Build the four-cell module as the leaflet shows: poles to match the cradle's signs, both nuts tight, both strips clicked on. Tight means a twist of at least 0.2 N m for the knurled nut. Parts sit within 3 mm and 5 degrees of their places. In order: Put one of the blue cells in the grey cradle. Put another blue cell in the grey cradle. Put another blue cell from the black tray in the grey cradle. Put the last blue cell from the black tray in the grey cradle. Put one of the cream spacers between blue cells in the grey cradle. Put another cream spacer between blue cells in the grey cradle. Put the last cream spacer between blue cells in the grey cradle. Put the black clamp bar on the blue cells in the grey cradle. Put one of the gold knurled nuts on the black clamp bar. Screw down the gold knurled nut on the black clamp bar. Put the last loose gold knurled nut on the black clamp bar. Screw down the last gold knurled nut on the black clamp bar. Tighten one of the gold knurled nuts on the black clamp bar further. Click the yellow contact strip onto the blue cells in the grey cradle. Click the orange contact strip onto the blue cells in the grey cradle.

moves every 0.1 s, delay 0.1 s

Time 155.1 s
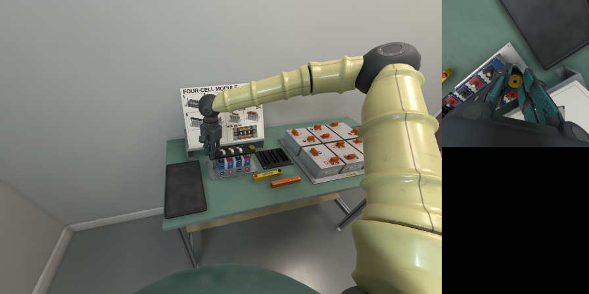C540 R493628390499600500432499574023e601530355

R502500498500554499500
R503500498500554499500e491483495
R503500498500553499500
R503500498499553499500e489482494
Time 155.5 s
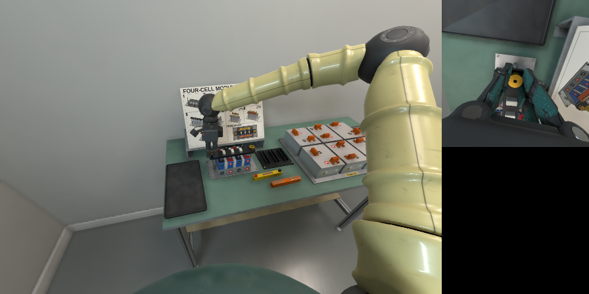C540 R493628390499600501506500600023e598522352

R503500497499553499500e488482494
R503500497499553499500e487480493
R503500497499553499500e485479492
R503500497499554499500e483479492
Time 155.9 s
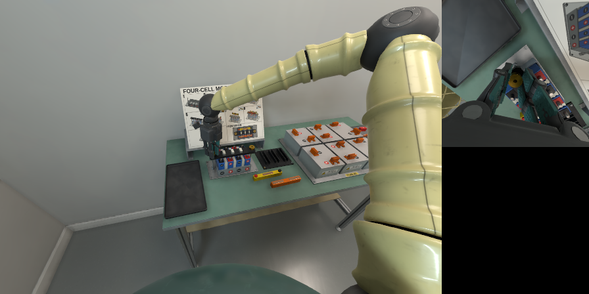C540 R493628390499600501575500566022e593514350

R502500497499554499500e481478491
R501500497499554499500e479477490
R502500497500555499500e477477489
R502500497500554499500
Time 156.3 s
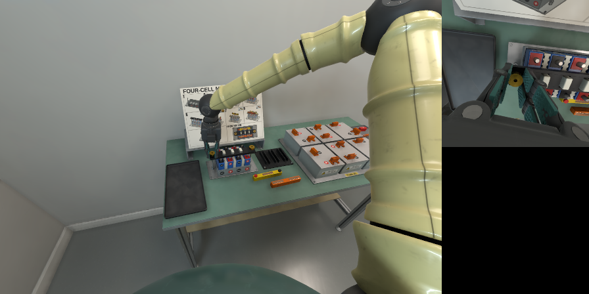C540 R493628390499600500600501492023e585505346

R502500497499555499500e472476487
R502500497499556499500e471477486
R502500497499557499500
R503500498500557499500e464476483
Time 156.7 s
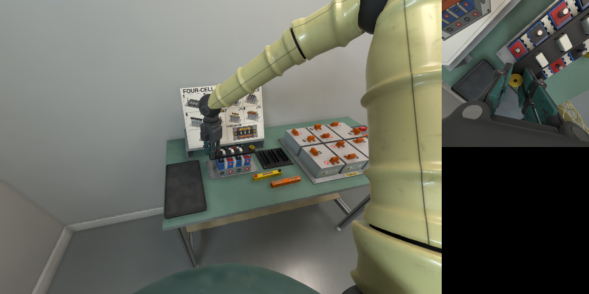C540 R493628390499600500566501425023e574495340

R505500499500556498500
R504500497499556499500e463480483
R503500497499556499500e463482482
R503499498500544498500
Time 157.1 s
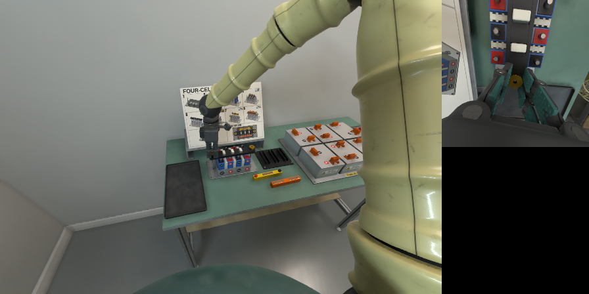C540 R493628390499600500491500400023e560486334

R503499497501523498500
hold
hold
R503499497499511499500e485495493
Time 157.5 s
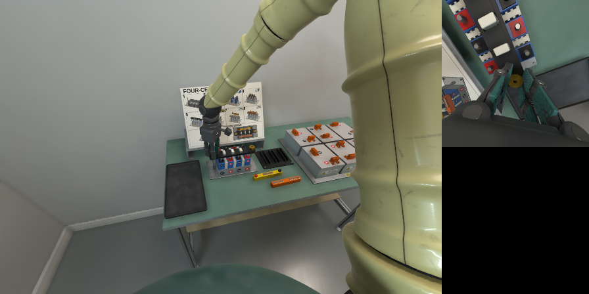C540 R493628390499600501454500411022e551483329

R503499497499518499500e470491486
R502499498500514499500
R503499498
hold
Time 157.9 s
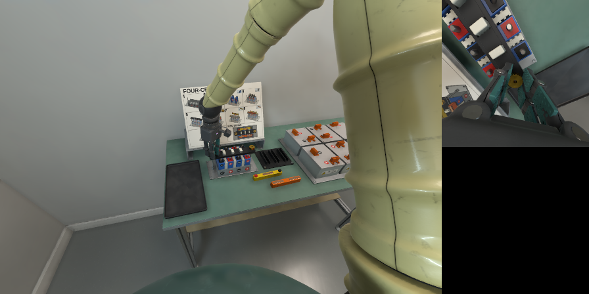C540 R493628390499600501440500420022e544480326

hold
R503499498499501499514
hold
R503498498
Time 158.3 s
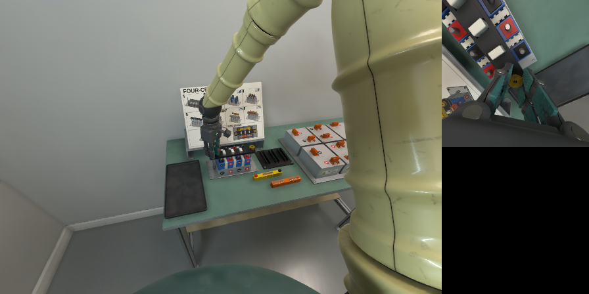C540 R493628390499600500439500421023e543480326

hold
R500495500500499500500e496496495
R500485500500498500500e493490487
R504479500500487500500e507490489
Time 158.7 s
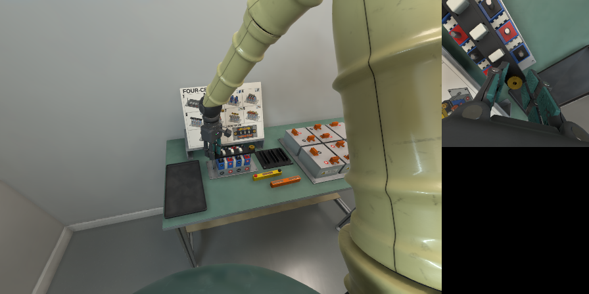C540 R493627389500600500439500421036e542479325

R511481502500467500500e533497500
R517488504499453500500e551505510
R520495506499448500500e557512516
R519498505499446500500e557516517
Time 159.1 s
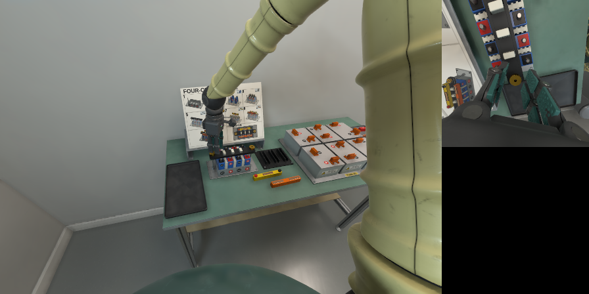C540 R498619390500600500478500402036e554478324

R518498504500445500500e555519516
R518498504500446500500e553522514
R519499505499446500500e551524512
R520499504499446500500e548526511
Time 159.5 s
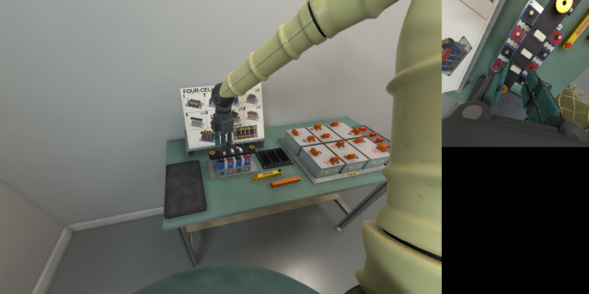C540 R506618392500600500558500418036e578486331

R519498504499446500500e546526509
R518499504500447500500e542526507
R518499505500448500500e538526505
R518499505499448500500e535526504
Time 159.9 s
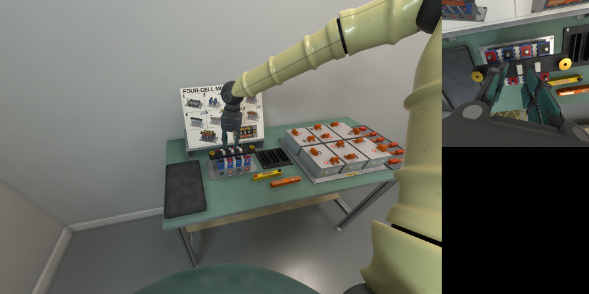C540 R515618394500600500599500487036e599497335

R517499504499448500500e533525503
R516499504500449500500e529523502
R516499504500449500500e527522500
R517498504500450500500e526522499
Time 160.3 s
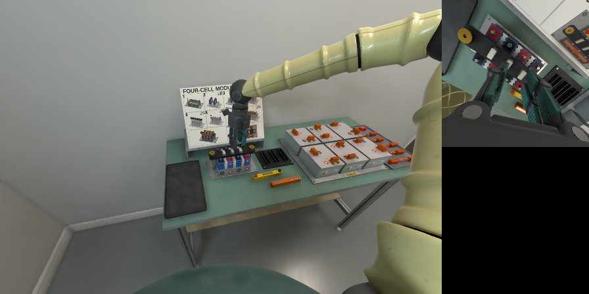C540 R523618396500600500579500561036e613509336

R517499504500451499500e524521499
R517499504500451499500e522520498
R517499504500450500500e521519497
R517499504500450500500e521518496
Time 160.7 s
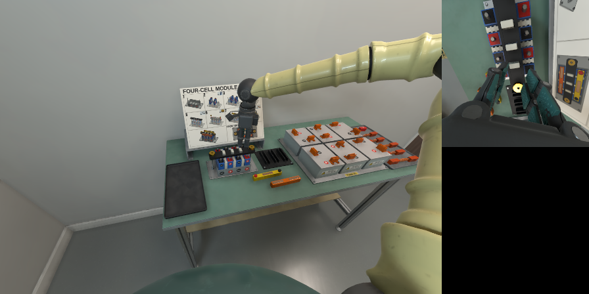C540 R531617398501600500515500599036e624518335

R517501504500451500500e518518497
R516506504500451500500e517519497
R513511503500462499500e512517499
R508515502500477499500e507514502
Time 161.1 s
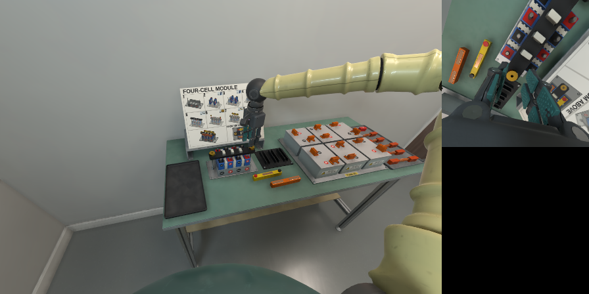C540 R539618400500600501443499582036e633526333

R503512500500489500500
hold
hold
R499499500500500500500
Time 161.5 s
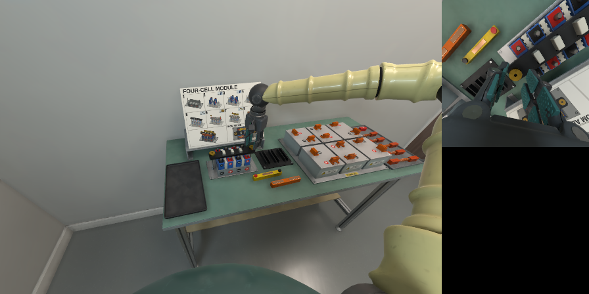C540 R541623400500600501426499568036e635530334

R499500500
hold
R500504500
R499509500
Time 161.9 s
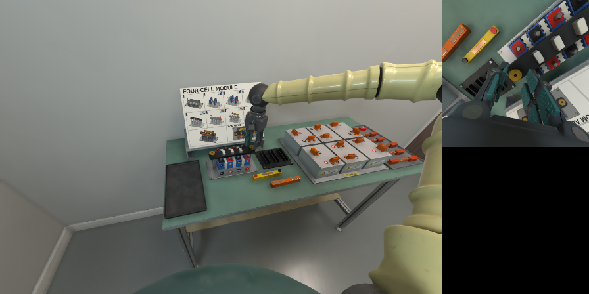C540 R541623400500600501426499568036e635530334

R499512500
R500512500
R500507499
hold
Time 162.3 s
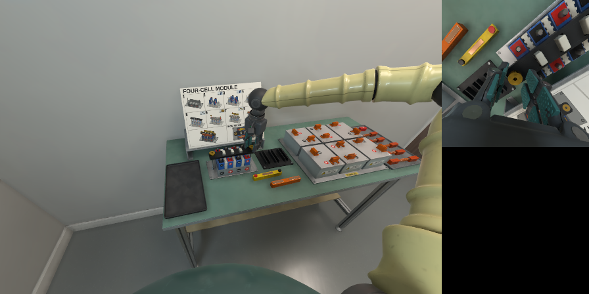C540 R541628400500600500426500568036e635531335

hold
R499500500500500500464
hold
hold
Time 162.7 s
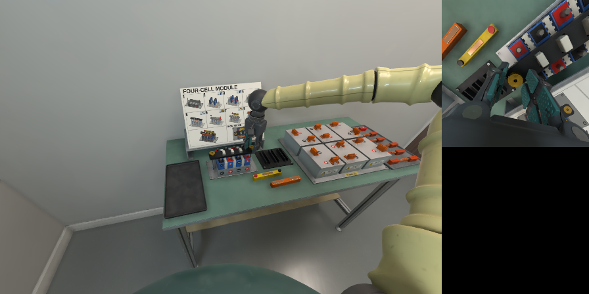C540 R541628400500600501426500568036e635532335

R500499500
hold
R500499500500515500500
R500499500500537500500e495493500
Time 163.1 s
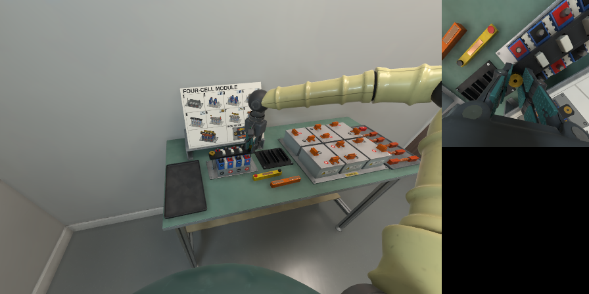C540 R541628400500600501427499568022e635532335

R500499500500549500500
R500499500500551500500e493488499
R500499500500551499500e493488499
R501499500500552499500
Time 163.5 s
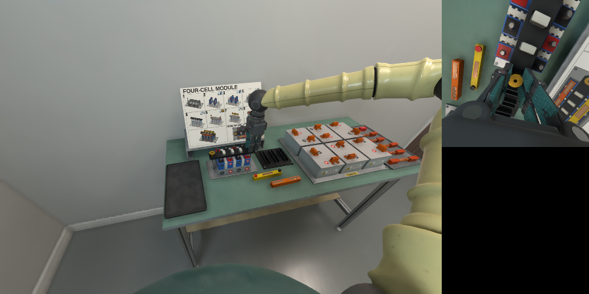C540 R541628400500600500482500598022e632527335

R501499500500552500500e491486499
R501499500500552499500e491486499
R501499500500553499500
R501499500500554500500e488483498
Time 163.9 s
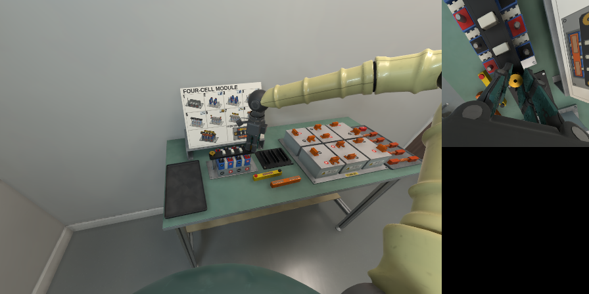C540 R541628400500600500556500583022e629522334

R501499500500555499500e489484498
R501499500500555499500
R501499500500555499500e485480497
R501499500500555499500
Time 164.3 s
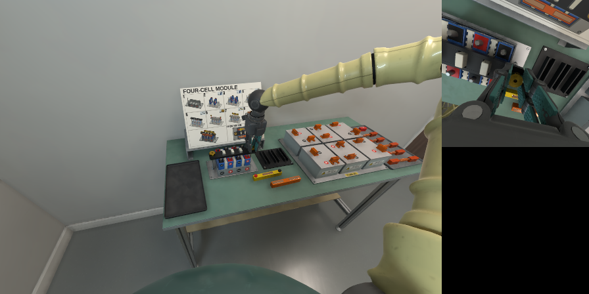C540 R541628400500600499599500517022e624515333

R501499500500556499500e481478496
R501499500501556499500
R502499500501556499500e476475495
R502499500500557499500
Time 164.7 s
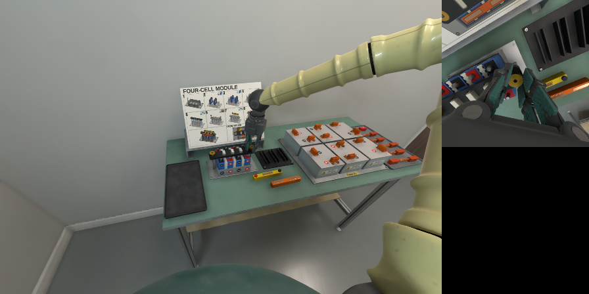C540 R541628400499600499581500441022e616506332

R502499500500558499500e471474495
R502499500500558499500
R502499499500558499500e464474494
R503499499499558499500
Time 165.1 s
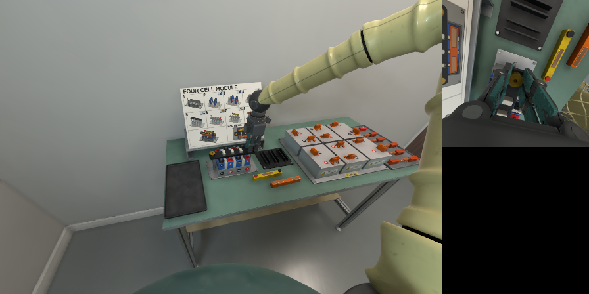C540 R541629400498600500512501401023e605496330

R502499499500548499500e465480495
R502499500500526499500
R502499500499509499500
R502499500
